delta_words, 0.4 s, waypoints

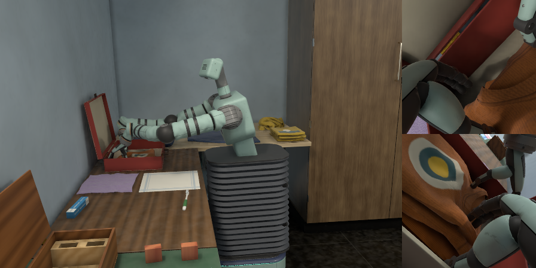R -458 584 2024, 1 99 -14, 6 -14 -99, 60, tips 13 4 105, 17 76 105, 3 76 105. L -463 587 1883, 7 100 1, 100 -7 6, 61, tips 13 -3 104, 17 -76 106, 3 -76 105. Base. Camera 625, -1 23 97, 100 3 0

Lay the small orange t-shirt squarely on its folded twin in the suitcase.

R right 7 up 62 away 25 tipaway 3 cw 2 open 5t499497499i500500500m500501500 L right 3 up 57 near 1 tipleft 6 close 1t500500500i500499500m500500500 B500500500
